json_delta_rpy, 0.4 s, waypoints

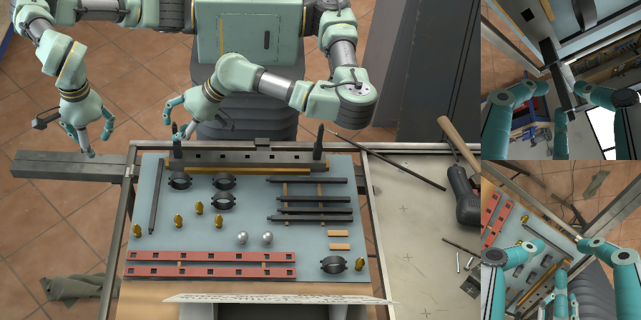R 484 -339 276, 0 0 -100, -99 -17 0, 46, tips 0 -31 147, 27 16 147, -26 15 147. L 337 -175 168, 5 -62 -78, 99 11 -2, 37, tips 0 27 146, 22 -13 147, -23 -13 146. Base. Camera 1276 20 1186, -64 -2 -77, -4 100 0

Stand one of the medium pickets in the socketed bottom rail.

{"right": {"position": {"x": -61.4, "y": -48.6, "z": -17.7}, "rotation": {"roll": 0.0, "pitch": 0.1, "yaw": -8.8}, "thumb": {"thumb_x": 0.0, "thumb_y": -0.8, "thumb_z": 0.1}, "index": {"index_x": -0.4, "index_y": 0.4, "index_z": 0.1}, "middle": {"middle_x": 0.1, "middle_y": 0.7, "middle_z": 0.3}}, "left": {"position": {"x": -0.2, "y": 6.0, "z": 41.9}, "rotation": {"roll": 1.1, "pitch": 0.1, "yaw": -0.2}, "thumb": {"thumb_x": 0.0, "thumb_y": -0.2, "thumb_z": 0.0}, "index": {"index_x": 0.4, "index_y": -0.1, "index_z": 0.1}, "middle": {"middle_x": 0.1, "middle_y": 0.2, "middle_z": 0.1}}, "base": {"forward": -0.1, "left": 0.0, "turn_left": 0.0}}
